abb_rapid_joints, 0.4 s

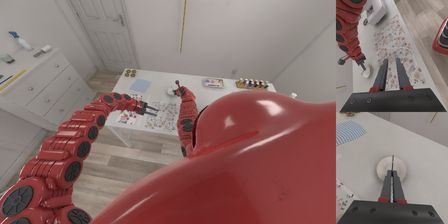R joints 15 17 14 5 -127 12 -49, 712 -533 59, 71 -19 -68, -25 -97 0, 4. L joints 23 31 -31 -6 51 -21 38, 528 -222 196, -26 -65 -71, -46 73 -50, 22. Torso joints 841. Camera 142 -43 844, 44 -32 -84, -59 -81 0
T_ROB_R: MoveAbsJ [15.2,16.6,13.9,5.3,-127.0,12.1,-48.5], vmax, fine, tool0;
T_ROB_R: g_MoveTo 4.0;
T_ROB_L: MoveAbsJ [22.9,30.7,-30.7,-6.0,51.2,-20.8,37.9], vmax, fine, tool0;
T_ROB_L: g_MoveTo 22.0;
Set_torso [840.7];

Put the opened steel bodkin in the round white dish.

T_ROB_R: MoveAbsJ [15.7,17.1,13.6,4.8,-127.3,12.0,-49.2], vmax, fine, tool0;
T_ROB_R: g_MoveTo 0.0;
T_ROB_L: MoveAbsJ [22.7,30.7,-30.7,-6.0,51.1,-20.8,37.9], vmax, fine, tool0;
